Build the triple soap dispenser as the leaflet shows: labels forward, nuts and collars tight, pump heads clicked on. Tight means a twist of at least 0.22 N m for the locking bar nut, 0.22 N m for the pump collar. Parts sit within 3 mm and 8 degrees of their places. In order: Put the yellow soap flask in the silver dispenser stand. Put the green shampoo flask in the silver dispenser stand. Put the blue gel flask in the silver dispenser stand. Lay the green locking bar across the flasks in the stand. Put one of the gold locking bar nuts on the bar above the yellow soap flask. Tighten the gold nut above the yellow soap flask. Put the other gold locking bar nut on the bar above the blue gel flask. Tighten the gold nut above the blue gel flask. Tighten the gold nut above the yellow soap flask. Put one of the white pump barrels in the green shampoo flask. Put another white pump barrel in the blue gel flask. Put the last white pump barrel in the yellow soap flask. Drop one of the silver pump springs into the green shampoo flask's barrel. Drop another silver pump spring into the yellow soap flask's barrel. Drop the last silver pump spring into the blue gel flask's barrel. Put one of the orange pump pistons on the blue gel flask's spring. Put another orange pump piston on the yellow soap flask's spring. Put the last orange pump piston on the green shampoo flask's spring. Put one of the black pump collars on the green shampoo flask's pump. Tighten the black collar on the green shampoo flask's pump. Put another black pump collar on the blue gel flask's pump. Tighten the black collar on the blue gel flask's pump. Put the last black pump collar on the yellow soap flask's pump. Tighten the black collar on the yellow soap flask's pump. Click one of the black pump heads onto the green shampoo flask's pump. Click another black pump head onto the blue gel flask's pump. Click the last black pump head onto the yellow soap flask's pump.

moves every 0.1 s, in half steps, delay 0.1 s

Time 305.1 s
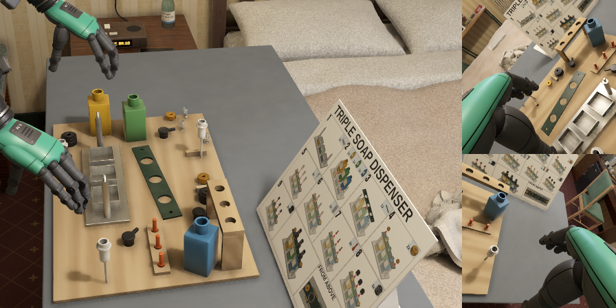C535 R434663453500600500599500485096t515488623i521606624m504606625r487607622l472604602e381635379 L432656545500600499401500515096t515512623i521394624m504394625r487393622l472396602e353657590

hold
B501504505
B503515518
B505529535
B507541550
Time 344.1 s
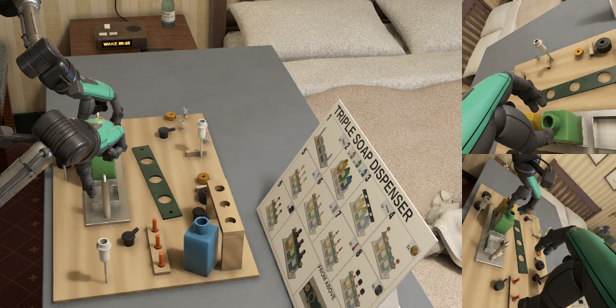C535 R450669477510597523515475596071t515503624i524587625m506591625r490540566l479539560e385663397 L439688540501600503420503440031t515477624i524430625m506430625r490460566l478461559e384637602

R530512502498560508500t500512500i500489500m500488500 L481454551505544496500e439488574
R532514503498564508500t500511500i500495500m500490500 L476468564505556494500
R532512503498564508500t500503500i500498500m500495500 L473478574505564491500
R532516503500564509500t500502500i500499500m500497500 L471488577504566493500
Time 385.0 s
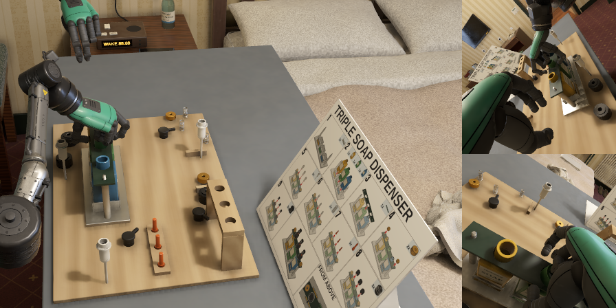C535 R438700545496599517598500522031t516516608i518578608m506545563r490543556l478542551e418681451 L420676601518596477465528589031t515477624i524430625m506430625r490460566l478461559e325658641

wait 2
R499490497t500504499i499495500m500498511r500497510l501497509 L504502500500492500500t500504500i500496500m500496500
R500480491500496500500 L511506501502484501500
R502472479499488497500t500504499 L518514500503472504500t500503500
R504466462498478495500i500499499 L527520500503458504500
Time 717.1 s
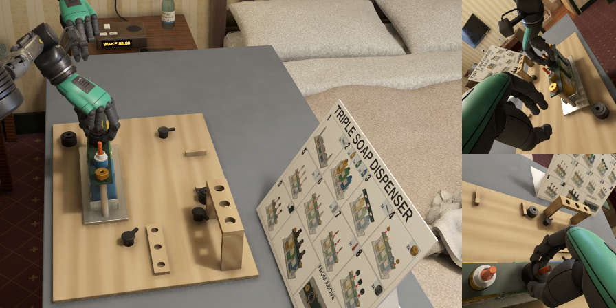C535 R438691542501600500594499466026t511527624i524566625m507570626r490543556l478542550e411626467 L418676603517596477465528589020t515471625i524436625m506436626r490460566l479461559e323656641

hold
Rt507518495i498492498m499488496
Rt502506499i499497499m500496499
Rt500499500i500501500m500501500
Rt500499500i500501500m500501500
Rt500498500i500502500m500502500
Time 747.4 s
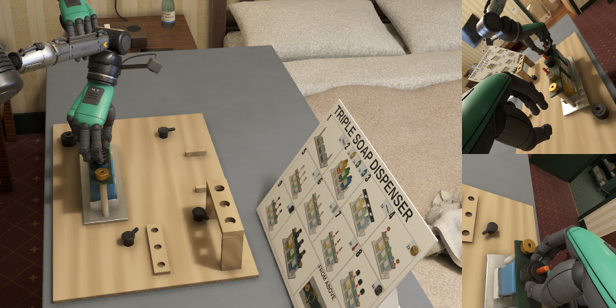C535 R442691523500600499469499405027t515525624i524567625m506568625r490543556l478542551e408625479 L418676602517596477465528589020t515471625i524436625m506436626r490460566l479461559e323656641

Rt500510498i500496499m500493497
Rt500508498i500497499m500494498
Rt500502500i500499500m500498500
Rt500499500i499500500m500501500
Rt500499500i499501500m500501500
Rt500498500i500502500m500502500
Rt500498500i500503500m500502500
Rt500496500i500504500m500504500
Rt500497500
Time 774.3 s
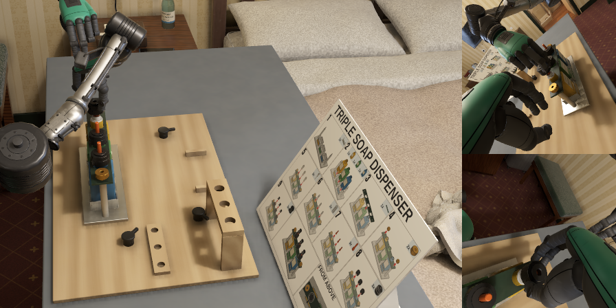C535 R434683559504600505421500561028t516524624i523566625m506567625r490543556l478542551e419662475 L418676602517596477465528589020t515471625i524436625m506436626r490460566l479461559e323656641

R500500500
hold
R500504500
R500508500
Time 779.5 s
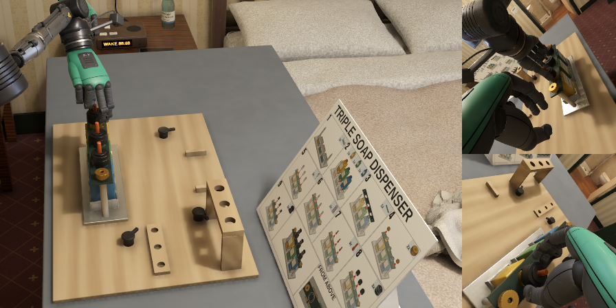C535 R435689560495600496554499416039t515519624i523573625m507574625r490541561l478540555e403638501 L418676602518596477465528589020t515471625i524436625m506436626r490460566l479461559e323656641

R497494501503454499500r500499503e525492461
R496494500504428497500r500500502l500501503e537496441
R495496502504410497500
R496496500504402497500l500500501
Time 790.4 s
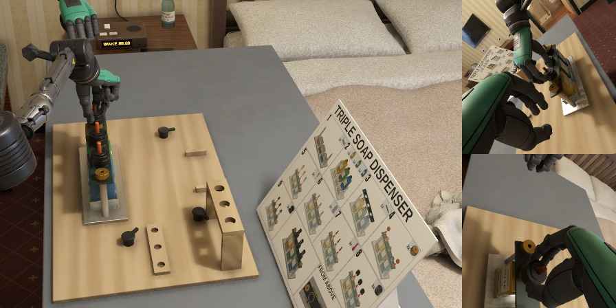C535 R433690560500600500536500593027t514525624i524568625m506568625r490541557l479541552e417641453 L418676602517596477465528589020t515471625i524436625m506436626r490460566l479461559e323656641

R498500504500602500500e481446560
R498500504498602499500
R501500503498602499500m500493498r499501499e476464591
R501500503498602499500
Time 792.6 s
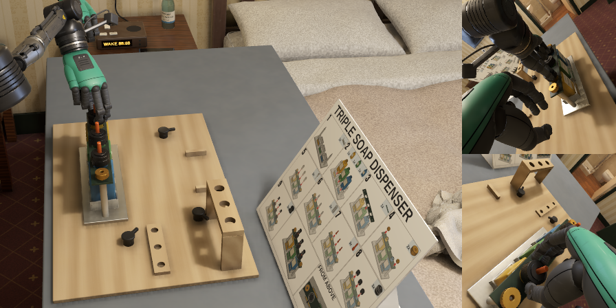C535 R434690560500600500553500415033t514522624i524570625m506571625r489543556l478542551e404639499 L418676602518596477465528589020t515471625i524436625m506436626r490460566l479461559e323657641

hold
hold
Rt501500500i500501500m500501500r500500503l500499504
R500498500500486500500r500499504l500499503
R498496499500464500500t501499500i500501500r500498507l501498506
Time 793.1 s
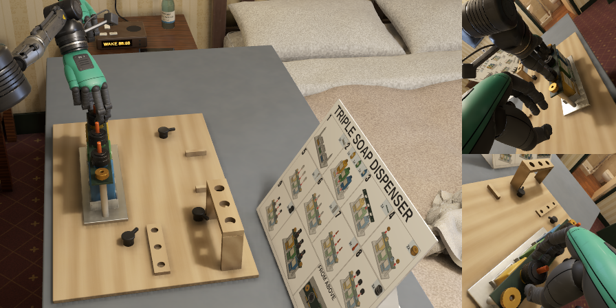C535 R434690560500600500554500416038t514521624i524573625m506574625r490542558l478541553e404639499 L418676602517596477465528589020t515471625i524436625m506436626r490460566l479461559e323657641

R498494499500438500500i500501500r500499504l500499503e528492449
R498494499500414500500r500501503l500500503
R498496499500402500500r500500502l500500502
R498498499500400500500e529486409
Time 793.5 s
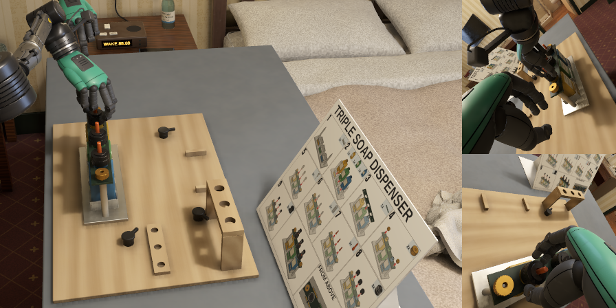C535 R434689561500600500588500453039t515520624i524574625m506574625r490542563l478540557e409637490 L418676602518596477465528589020t515471625i524436625m506436626r490460566l479461559e323656641

R498498499502400501500l501500501
R498500499502400501500r500500501l501500501e524506405
R498500499500400500500r500500501
R499500497500400500500e516524412
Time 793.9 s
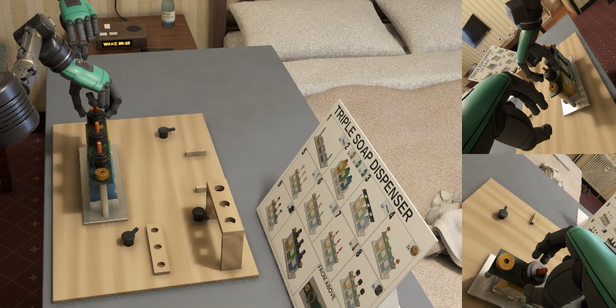C535 R434689561500600500597500525039t515520624i524574625m506574625r490541565l479540559e415636471 L418676602518596477465528589020t515471625i524436625m506436626r490460566l479461559e323656641

R499500497502400501500r500499501
R499500497502400501500
R499500497501400503500
R502500496501400503500e509550478
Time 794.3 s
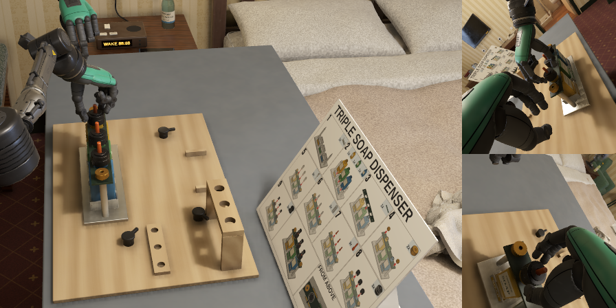C535 R433689560501600499555500584039t515520624i524574625m506574625r490540566l479540559e418643456 L418676602518596477465528589020t515471625i524436625m506436626r490460566l479461559e323657641

R504500497501400503500
R503500499501400503500
R502502501501398503500
R502500501501398503500e502532571
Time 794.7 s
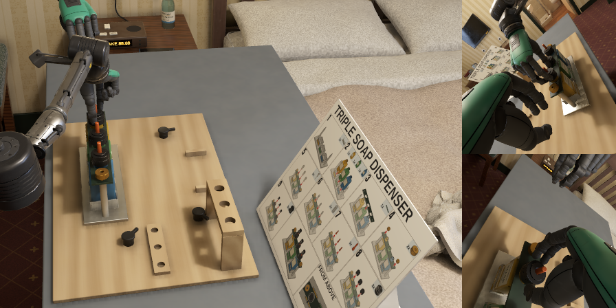C535 R434689559501600499485501599039t515520624i524574625m506574625r490540566l479540559e420653455 L418676602518596477465528589020t515471625i524436625m506436626r490460566l479461559e323656641

R500502500501398503500e495508583
R500502500502398501500
R500504500500410500500
R500504500500428500500m500499500e478486587
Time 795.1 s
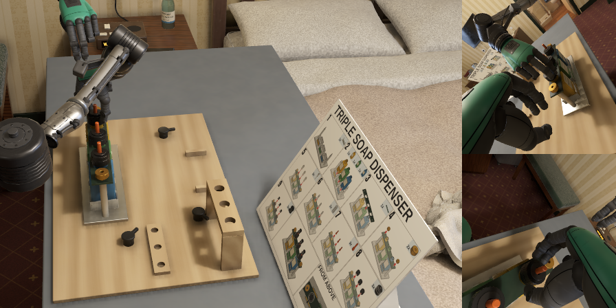C535 R434690559500600501422499563039t515520624i524574625m506574625r490540566l479540559e419657472 L418676602517596477465528589020t515471625i524436625m506436626r490460566l479461559e323656641

R500502500498454499500t500505500i500495500m500495500
R498500499498480499500
Ri500495500m500495500
Rt500499500i500495500m500495500
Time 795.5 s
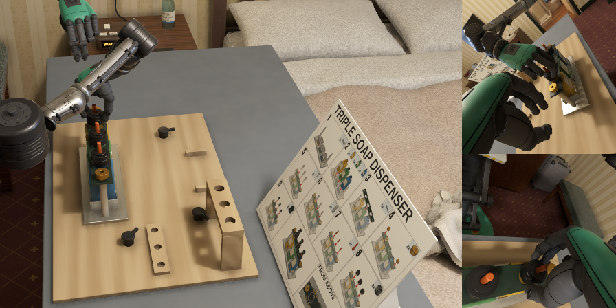C535 R434690559499600500408499539031t515523624i524569625m506570626r490540566l479540559e416656484 L418676602518596477465528589020t515471625i524436625m506436626r490460566l479461559e323656641

Ri500495500m501500500
Rt500502500i500499500m500499499
Rt501510498i499499499m500497498r500500499l500500499
Rt501515497i499496499m500494498r500500497l500500497
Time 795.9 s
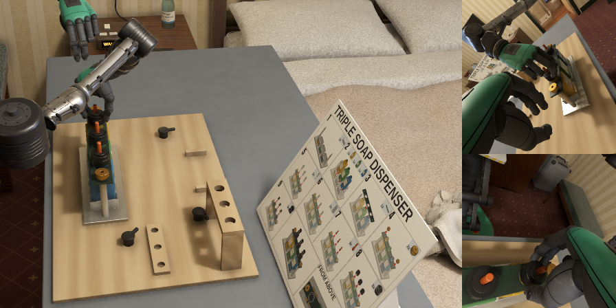C535 R434690560500600500408500539031t515522624i524567626m506568625r490540566l479540559e416656485 L418676602518596477465528589020t515471625i524436625m506436626r490460566l479461559e323656641

R500500500500514500500t501512498l501500497
R500500500500536500500r500500497
R501500498500562500500r500500497l501501498e521502423
R499500497500586500500i499495498m500493498l500500498
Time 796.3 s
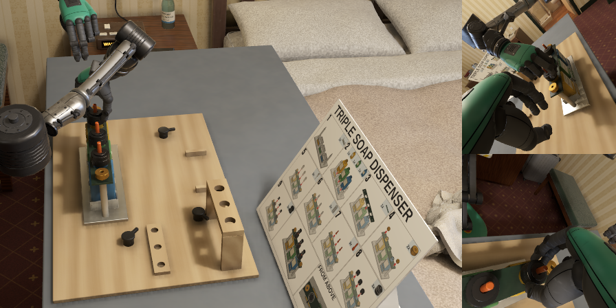C535 R434691560500600500416500555029t514524624i524567626m507568625r490540562l479540556e417656481 L418676602518596477465528589020t515471625i524436625m506436626r490460566l479461559e323656641

R498500499500598500500t502513497i499494498r500500497l500500498
R498502499500602500500t503515497i499493498m499492498r500501497l500500498e505478403
R497500501502600501500t503515496l500501498
R497500501502598501500r500501498l500501498
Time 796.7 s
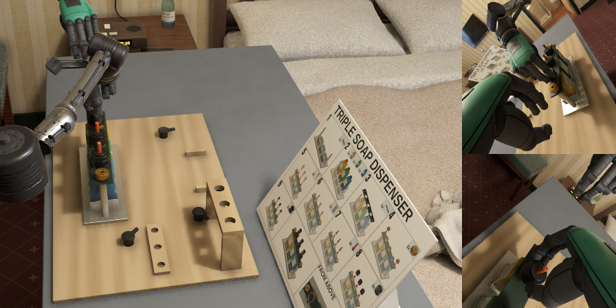C535 R434691560500600499472501596028t514524624i524567625m506568625r490540559l479540553e420654461 L418676602517596477465528589020t515471625i524436625m506436626r490460566l479461559e323656641

R499500502500598500500r500501498e485436463
R499500502501598498500
R499500502501598498500
R499500502500600500500r500501499l500501499e480434535
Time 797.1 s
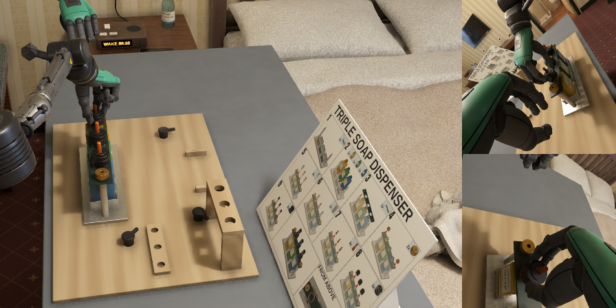C535 R433691560500600500541500591028t515524624i524567625m506568625r490541557l478541552e417642453 L418676602517596477465528589020t515471625i524436625m506436626r490460566l479461559e323656641

R499502502498602499500
R501502503498602499500e478450574
R501500503498602499500
R501500503498604499500
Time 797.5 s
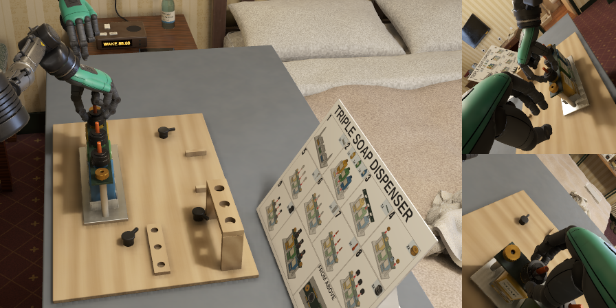C535 R434691560499600501591500541028t514525624i524567625m506568625r490542556l478542551e413630463 L418676602517596477465528589020t515471625i524436625m506436626r490460566l479461559e323656641

R502500501498604499500e475490597
R502500501498602499500e485522596
R501500503498602499500e499566589
R500500500497602501500e494576587
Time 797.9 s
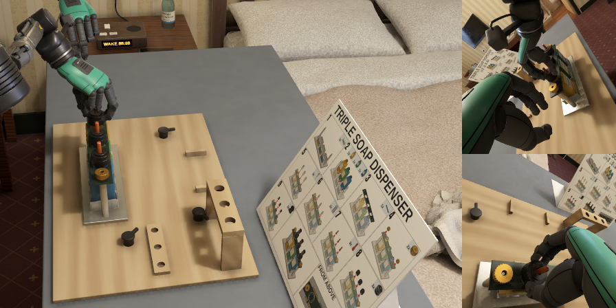C535 R434690561500600501595500468028t514525624i524567625m506568625r490542556l478542551e409629481 L418676602518596477465528589020t515471625i524436625m506436626r490460566l479461559e323656641

R501502498497594501500
R498500499497576501500e471518566
R498500499497552501500e470494545
R498500499500526500500
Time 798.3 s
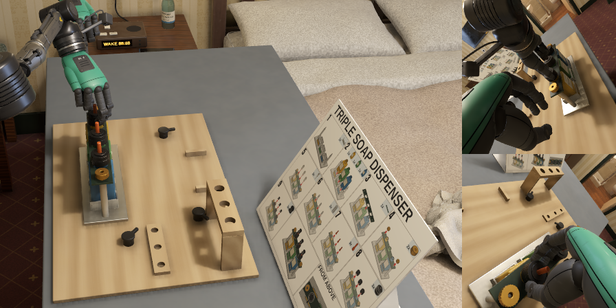C535 R434690560500600500559500419027t515525624i524566625m506568625r490542556l478542551e407640497 L418676602518596477465528589020t515471625i524436625m506436626r490460566l479461559e323656641

Rt502509498i499496499m500494498r499501499
Rt502511498m500493498
Rt502509498m500494498r500501500
hold
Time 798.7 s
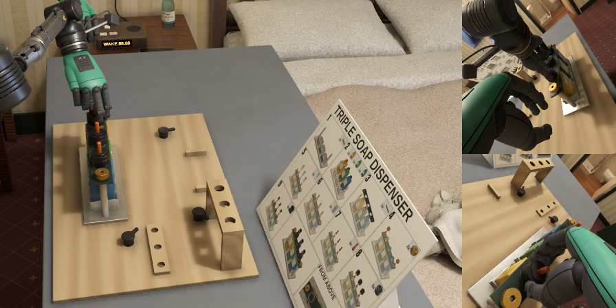C535 R434691560500600500553500415027t515525624i523566625m506568625r490543556l478542551e404639499 L418676602517596477465528589020t515471625i524436625m506436626r490460566l479461559e323657641

Rt501506499i500498500m500496499
Rt500501500i500499500m500499500
Rt500499500i500501500m500501500
Rt500499500i500501500m500501500
Rt500498500i500502500m500502500
Rt500497500i500503500m500503500
Rt500497500i500504500m500504500
Rt500499500i500502500
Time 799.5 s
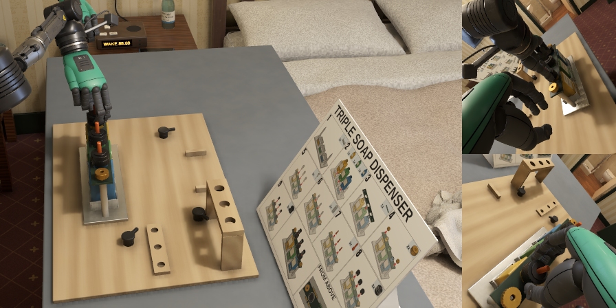C535 R434691560500600500553500415035t515521624i524570625m506572626r490543556l478542551e404639499 L418676602517596477465528589020t515471625i524436625m506436626r490460566l479461559e323657641

Ri500502500r500498502l500499502
Rt500499500i500502500r500499504l500499503
R500498500500492500500r500499504l501498506
R500496500500472500500r500497504l501499504
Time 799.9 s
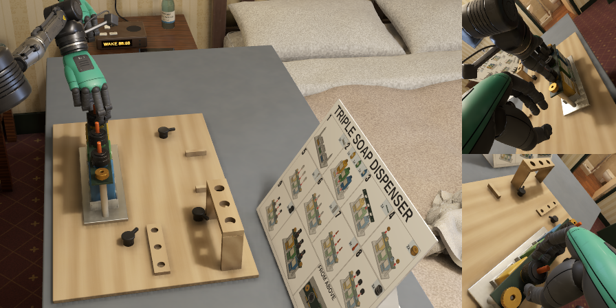C535 R434691560500600500554500416038t515520624i524573625m506574626r490542559l478541553e404639499 L418676602518596477465528589020t515471625i524436625m506436626r490460566l479461559e323657641

R498494499500446500500r500498506l500500502e524490458
R498494499500420500500l500500502
R498496499500406500500
R496496498500400500500
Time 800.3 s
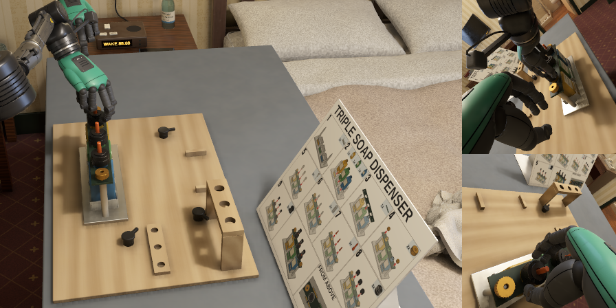C535 R434690561500600500585500448039t515520624i524574625m506574626r490540565l478540557e409637491 L418676602518596477465528589020t515471625i524436625m506436626r490460566l479461559e323656641

R496498498500400500500l500500501
R498498499500400500500r500500501e525504407
R498500499502400501500
R499500497502400501500e517520410
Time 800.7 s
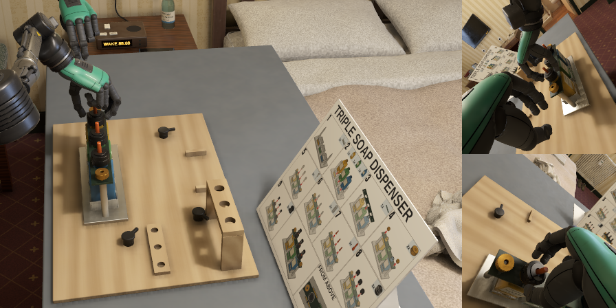C535 R433690561500600499598500519039t515520624i524574625m506574626r490540566l478540558e415636473 L418676602518596477465528589020t515471625i524436625m506436626r490460566l479461559e323656641

R499500497502400501500l501499501
R499498497502398501500
R499502497502398501500e510548449
R503502499501400503500
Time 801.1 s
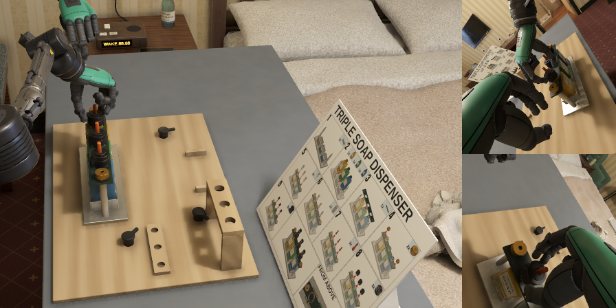C535 R433690560501600499559500581039t515520624i524574625m506574626r490540566l479539559e418642457 L418676602518596477465528589020t515471625i524436625m506436626r490460566l479461559e323656641

R503500499501400503500
R503500499501400503500
R503500499501400503500
R503500499501398503500e504536563
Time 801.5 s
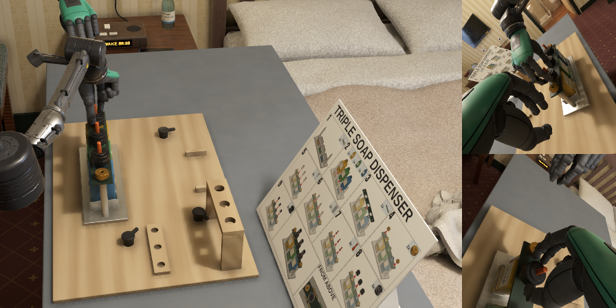C535 R433690560501600499490501599039t515520624i524574625m506574626r490540566l479539559e420653455 L418676602518596477465528589020t515471625i524436625m506436626r490460566l479461559e323656641

R501502498501398503500e498514578
R500502500500398500500
R499502502500404500500
R499504502499422502500e477488594
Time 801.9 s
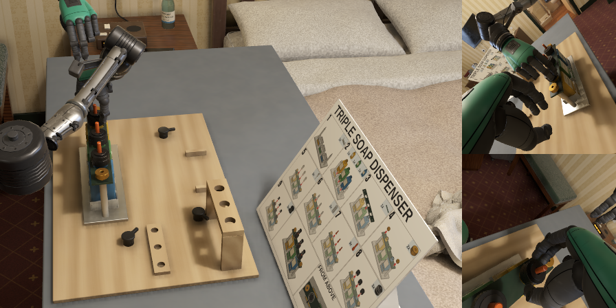C535 R434690559500600500426500567039t515520624i524574625m506574626r490540566l479539559e419658470 L418676602517596477465528589020t515471625i524436625m506436626r490460566l479461559e323656641

R500504500499446502500t500504500i500495500m500495500
R501502498498474499500t500505500m500494500
R498502499498492499500i500495500m500494500
Rt500504500i500495500m500494499
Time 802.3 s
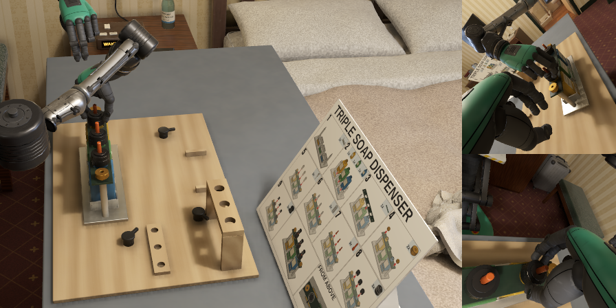C535 R434691560499600500408499539031t515523624i524569625m506569626r490540566l479539559e416656485 L418676602518596477465528589020t515471625i524436625m506436626r490460566l479461559e323656641

Rt500499500i500495500m500500499
Ri500497500
Rt501506499i499498499m500496499r500501499
Rt501513498i499497499m500493499r500500497l500500498
